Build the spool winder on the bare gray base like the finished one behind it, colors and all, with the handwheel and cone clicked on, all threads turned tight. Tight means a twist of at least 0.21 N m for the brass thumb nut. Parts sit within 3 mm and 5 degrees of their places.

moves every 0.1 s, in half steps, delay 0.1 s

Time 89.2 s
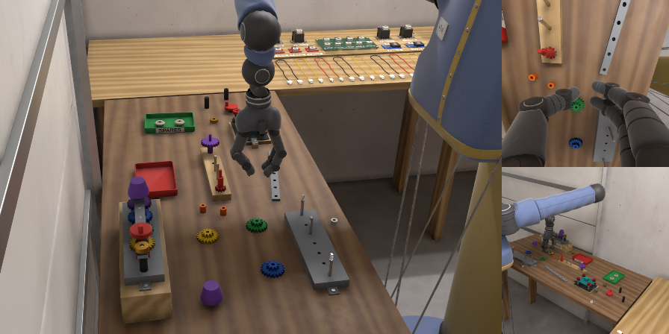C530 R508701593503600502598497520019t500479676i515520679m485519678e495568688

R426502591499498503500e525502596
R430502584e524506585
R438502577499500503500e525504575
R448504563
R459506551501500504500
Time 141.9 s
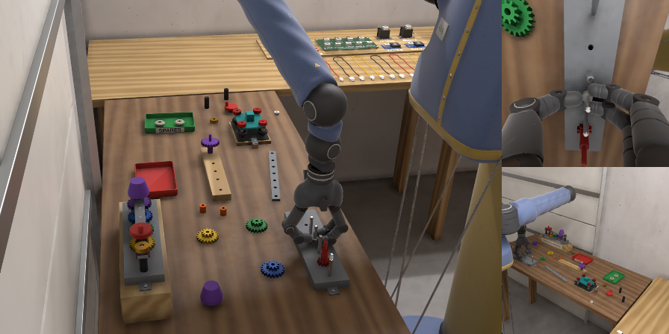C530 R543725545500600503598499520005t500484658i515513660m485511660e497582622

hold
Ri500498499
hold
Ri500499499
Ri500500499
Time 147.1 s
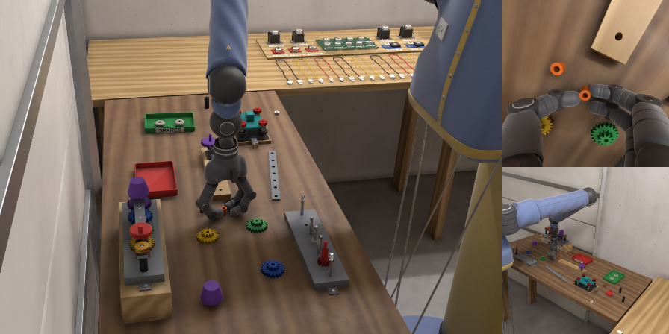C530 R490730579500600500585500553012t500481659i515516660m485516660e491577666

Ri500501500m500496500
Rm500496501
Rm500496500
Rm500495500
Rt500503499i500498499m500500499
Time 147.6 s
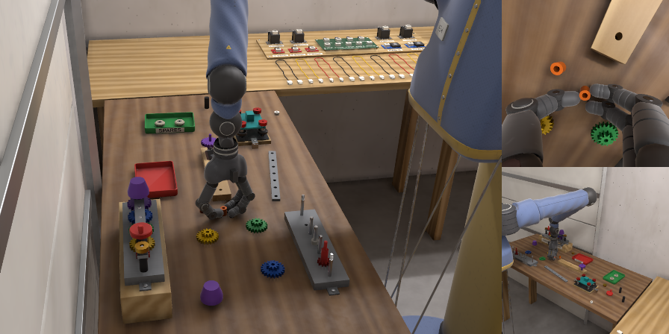C530 R490730579500600500585500553010t500480659i515516660m485510660e491577666

Rt500504500i500497500m500498500
Rt500506500i500495500
Rt500501500i500499500m500499500
R502496499t500502498i500498498m500499499
R502490499
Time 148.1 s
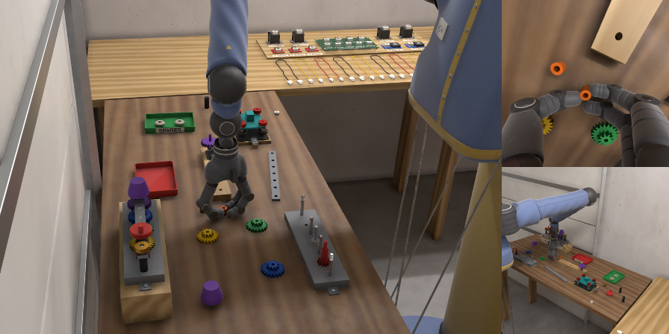C530 R490730579500600500585500553005t500483659i515515661m485507660e492577666

R503478498t500504498i500496498m500498499
R508460495t500503499
R518448491m500498500e506466501
R542446480e506464491
R566452466e505472475
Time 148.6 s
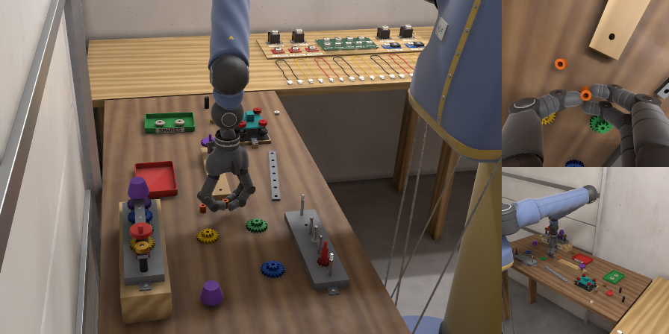C530 R491724579500600500585500553004t500484658i515515660m485506659e492572667

R582462458502500499500
R588468455
R592474454
R592474454502500499500e505492442
R592474454503500498500e508488435
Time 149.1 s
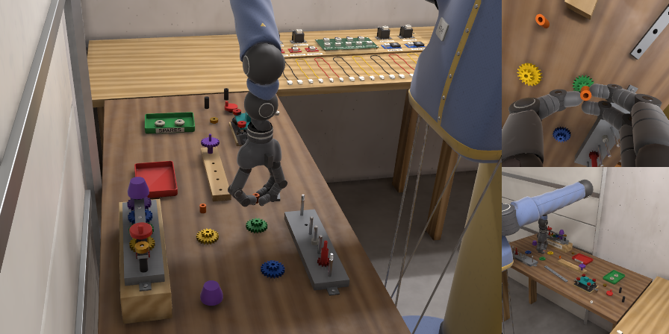C530 R512713568500600500585500553004t500484658i515515660m485505659e494566656

R592472454e509490437
R590474455e509494441
R582476458e511496443
R570494464e508506450
R552512473
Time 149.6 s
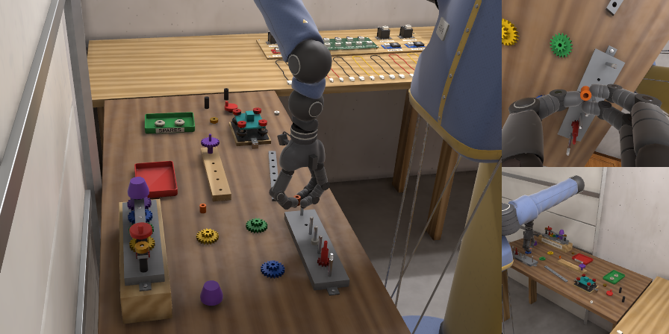C530 R534707557500600502585499553004t500484658i515515660m485505659e497563638

R531522485501500497500
R513524494
R504514499
hold
R502498499
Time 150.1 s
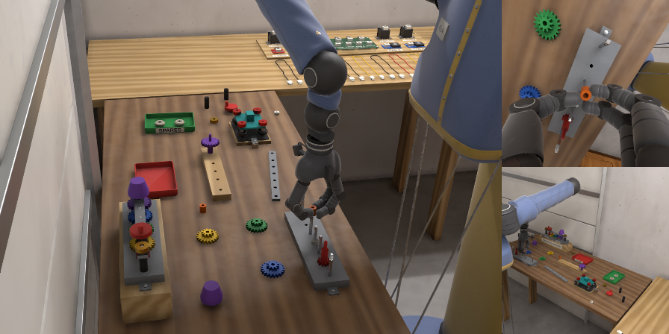C530 R543711553502600502585497552004t500484658i515515660m485505659e497568631

hold
hold
hold
R502500499501500502500
R502500499502500503500
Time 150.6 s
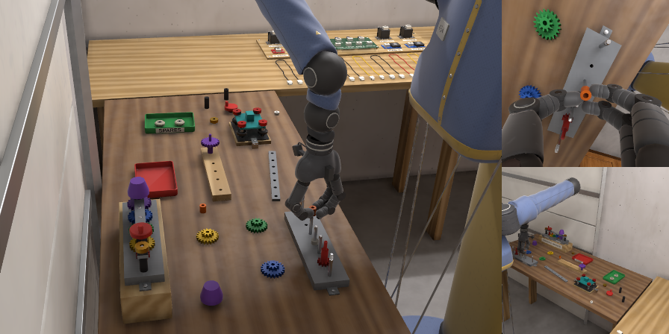C530 R543711553502600502585498553004t500484658i515515660m485505659e497568632

R502502496
R502506496
R502506499
R503504501
R504506499
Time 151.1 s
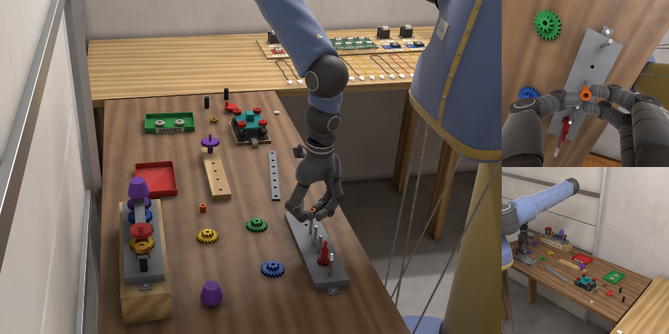C530 R543712553500600503585498553004t500484658i515515660m485505659e497568630

R503506498
hold
hold
hold
R502516499
R502532499
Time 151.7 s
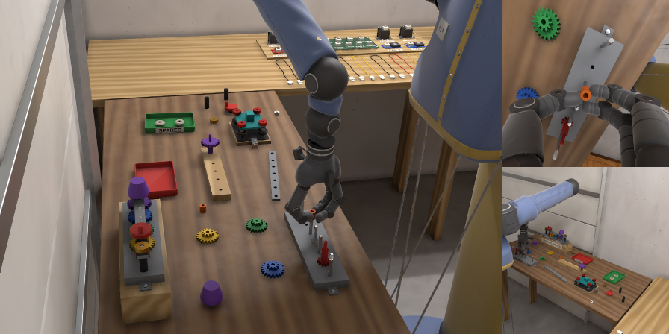C530 R543713553500600503585498553004t500484658i515515660m485505659e497569629

R503540498
R502540499
R503532501e496524498
R502520499e499514496
R502508499
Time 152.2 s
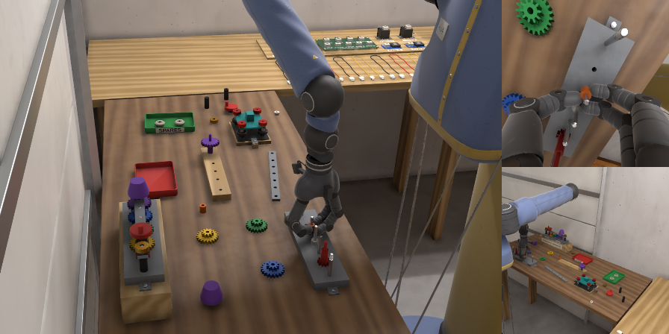C530 R543723553501600503585498553004t500484658i515515660m485505659e496577628

hold
R502498499
hold
Rt500502500i500497499
Rt500501500i500499500
Rt500499500i500501500m500501500
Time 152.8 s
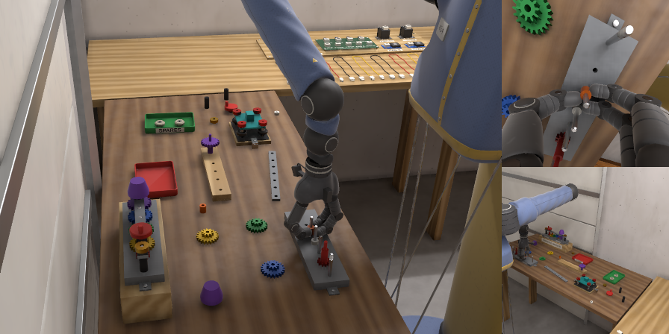C530 R543725553500600503585498553004t500484659i515515660m485505659e496578627

Rt500497500i500502500m500503500
Rt500496499i500504499m500504500
Rt500495499i500504499m500505500
Rt500489500i500511500m500518501
Rt500491500i500509500m500518501
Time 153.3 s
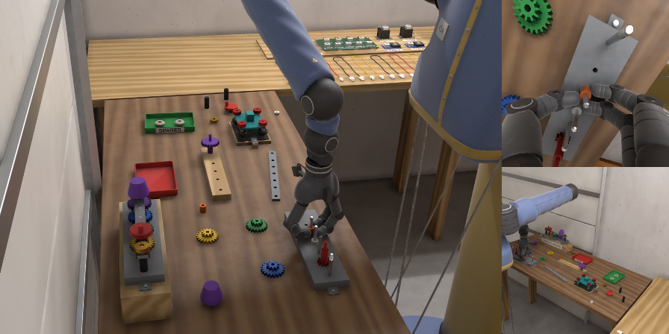C530 R543725553500600503585498553011t500480658i515519660m485508659e496578627

Rt500494500i500506500m500515501
hold
hold
hold
R503496498
R503482498
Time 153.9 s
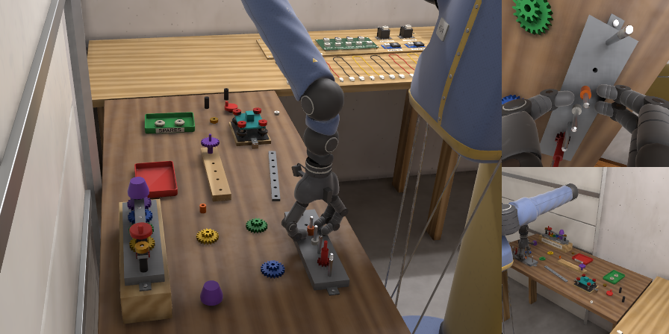C530 R543725553500600503585498552033t500471658i515527660m485527660e496578627

R502464499
R502440499
R497424499
R471430500500504500500e504446531
R437450498500508500500e498460544
